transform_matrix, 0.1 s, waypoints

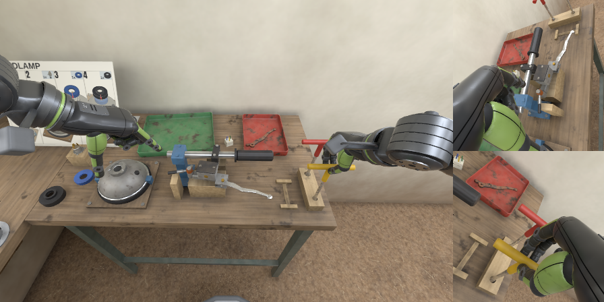R 412 -255 958, 1 0 -100, 100 -1 1, 9, tips 17 40 121, 23 64 124, 4 64 123, -10 40 67, -22 39 60. L 372 194 1037, 1 0 -100, -57 82 -1, 72, tips 15 12 123, 16 -106 124, 7 -43 75, -10 -40 66, -22 -39 59. Base. Head 0 47. Camera 101 0 1354, 68 0 -73, 0 -100 0
right matrix: 0.013 1.000 0.014 0.412 1.000 -0.013 0.002 -0.255 0.002 0.014 -1.000 0.958; gripper: 0.009; thumb: 0.017 0.040 0.121; index: 0.023 0.064 0.124; middle: 0.004 0.064 0.123; ring: -0.010 0.040 0.067; little: -0.022 0.039 0.060
left matrix: -0.824 -0.566 0.010 0.372 -0.566 0.824 -0.001 0.194 -0.008 -0.007 -1.000 1.037; gripper: 0.072; thumb: 0.015 0.012 0.123; index: 0.016 -0.106 0.124; middle: 0.007 -0.043 0.075; ring: -0.010 -0.040 0.066; little: -0.022 -0.039 0.059
base: 0.000 0.000 0.000
head: 0.001 0.822

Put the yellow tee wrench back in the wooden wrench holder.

right matrix: 0.000 1.000 0.015 0.412 1.000 0.000 -0.001 -0.255 -0.001 0.015 -1.000 0.959; gripper: 0.000; thumb: 0.017 0.041 0.121; index: 0.023 0.063 0.124; middle: 0.004 0.063 0.123; little: -0.021 0.039 0.060
left matrix: -0.827 -0.562 0.012 0.373 -0.562 0.827 0.000 0.194 -0.010 -0.007 -1.000 1.037; index: 0.016 -0.105 0.124; little: -0.021 -0.039 0.059
base: 0.000 0.000 -0.001
